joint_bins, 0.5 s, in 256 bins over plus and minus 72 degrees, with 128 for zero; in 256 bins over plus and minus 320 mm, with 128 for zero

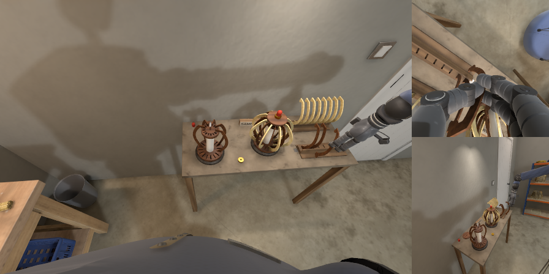R joints 104 75 -119 109 -65 3 -14, 648 -526 223, 10 17 -98, -73 68 4, 0, tips 0 -5 174, 15 3 175, -15 8 177. Torso joints 864. Base. Head 8 53. Camera 127 -1 871, 60 9 -80, 14 -99 -1

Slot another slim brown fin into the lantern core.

124 118 131 151 131 113 177 1 128 128 129 128 128 128 128 128 128 128 128 128 128 128 128
